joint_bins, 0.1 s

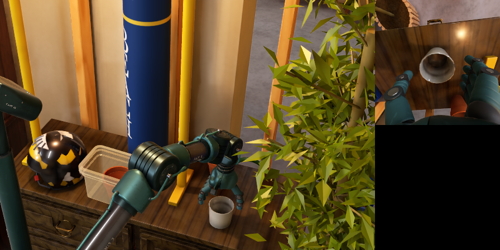R joints -43 52 64 0 64 -108, 550 491 107, 0 0 -100, -87 49 0, 110, tips 0 -65 145, 35 63 147, 12 63 147, -12 63 147, -35 62 147. Camera 242 -829 1437, 11 79 -60, 99 -10 4

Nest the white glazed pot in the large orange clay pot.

128 129 129 128 126 128 211 128 129 128 128 126 128 128 127 128 128 126 128 128 126 128
